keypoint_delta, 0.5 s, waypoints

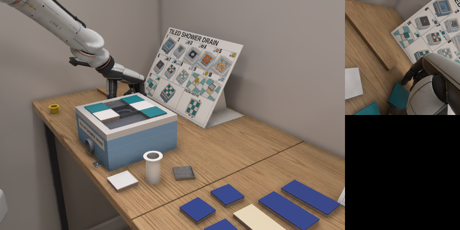R -154 471 1076, 13 99 -11, 63 0 78, 43, tips 22 22 176, 22 111 178, 9 61 105, -14 57 94, -30 56 84. Base. Camera 492, 0 41 91, 100 -1 0

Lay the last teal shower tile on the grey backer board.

R500502500512500513489500485t500513500i500487500m499500499r500499500l500500500
